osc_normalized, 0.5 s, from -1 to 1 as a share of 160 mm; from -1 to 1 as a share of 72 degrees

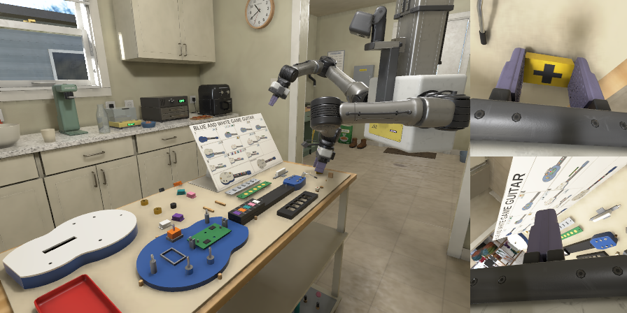R 481 -366 332, 52 0 -85, -85 0 -52, 0. L 301 -135 39, 25 -7 -96, -25 -97 0, 51. Base. Camera 778 1001 436, -7 -96 -27, -100 8 -3

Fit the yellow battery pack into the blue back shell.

[0.000, 0.000, 0.000, 0.000, 0.000, 0.000, 1.00, 0.123, 0.399, 0.315, -0.007, 0.024, 0.118, 0.12, 0.000, 0.000, 0.000]
